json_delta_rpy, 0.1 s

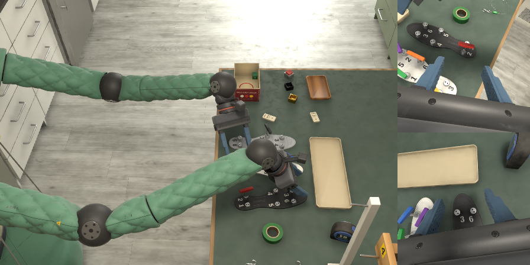R 1198 -220 103, 62 2 -78, 3 -100 0, 68. L 1019 -99 139, 17 -72 -67, -97 -23 0, 64. Camera 908 -961 1229, -1 65 -76, 100 -5 -5

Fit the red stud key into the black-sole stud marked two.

{"right": {"position": {"x": -2.7, "y": -4.5, "z": 8.9}}, "left": {"position": {"x": -0.7, "y": 6.3, "z": 4.4}}}
